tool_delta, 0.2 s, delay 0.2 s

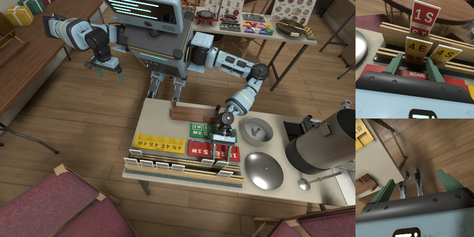R -305 591 637, 0 100 0, -95 0 30, 110. L 269 777 287, -10 50 -86, -99 0 11, 62. Base. Camera 833, 5 83 56, 100 -6 0

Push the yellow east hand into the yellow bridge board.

R500500500 L499500520 B500500500
